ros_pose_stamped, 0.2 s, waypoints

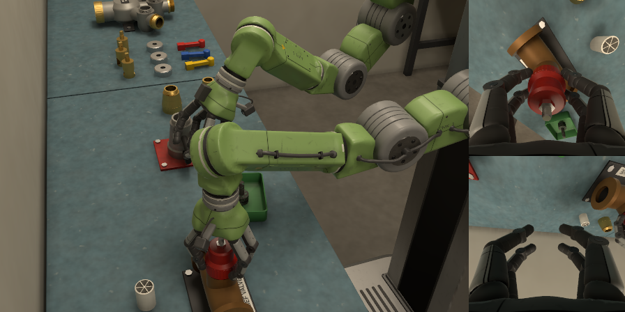R 602 -48 204, 56 9 -82, -16 99 0, 39, tips 19 -28 146, 18 28 146, -18 27 147, -18 -28 147. L 613 197 122, 0 0 -100, 75 -66 0, 43, tips 19 29 147, 18 -30 146, -18 -30 147, -18 30 146. Base. Camera 807 832 869, -26 -75 -61, -95 32 1
right_pose: {position: {x: 0.6023, y: -0.0478, z: 0.2044}, orientation: {x: -0.074, y: 0.951, z: 0.025, w: 0.298}}
right_gripper: {position: 0.0394}
right_thumb: {thumb_x: 0.0188, thumb_y: -0.0278, thumb_z: 0.1462}
right_index: {index_x: 0.0184, index_y: 0.0276, index_z: 0.1463}
right_middle: {middle_x: -0.0184, middle_y: 0.0273, middle_z: 0.1467}
right_ring: {ring_x: -0.0184, ring_y: -0.0277, ring_z: 0.1468}
left_pose: {position: {x: 0.6126, y: 0.1971, z: 0.1224}, orientation: {x: 0.911, y: 0.412, z: -0.001, w: 0.002}}
left_gripper: {position: 0.0434}
left_thumb: {thumb_x: 0.0194, thumb_y: 0.0292, thumb_z: 0.1465}
left_index: {index_x: 0.0184, index_y: -0.0302, index_z: 0.1464}
left_middle: {middle_x: -0.0184, middle_y: -0.0297, middle_z: 0.1467}
left_ring: {ring_x: -0.0184, ring_y: 0.0296, ring_z: 0.1464}
base: {forward: 0.0000, left: 0.0000, turn_left: 0.000}

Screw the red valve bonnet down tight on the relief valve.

right_pose: {position: {x: 0.6017, y: -0.0480, z: 0.2046}, orientation: {x: -0.074, y: 0.951, z: 0.025, w: 0.298}}
right_gripper: {position: 0.0390}
right_thumb: {thumb_x: 0.0188, thumb_y: -0.0277, thumb_z: 0.1462}
right_index: {index_x: 0.0184, index_y: 0.0269, index_z: 0.1463}
right_middle: {middle_x: -0.0184, middle_y: 0.0274, middle_z: 0.1466}
right_ring: {ring_x: -0.0184, ring_y: -0.0278, ring_z: 0.1468}
left_pose: {position: {x: 0.6121, y: 0.1970, z: 0.1230}, orientation: {x: 0.879, y: 0.477, z: -0.002, w: 0.002}}
left_gripper: {position: 0.0449}
left_thumb: {thumb_x: 0.0193, thumb_y: 0.0292, thumb_z: 0.1464}
left_index: {index_x: 0.0184, index_y: -0.0316, index_z: 0.1464}
left_middle: {middle_x: -0.0184, middle_y: -0.0311, middle_z: 0.1467}
left_ring: {ring_x: -0.0184, ring_y: 0.0305, ring_z: 0.1464}
base: {forward: 0.0000, left: 0.0002, turn_left: 0.000}
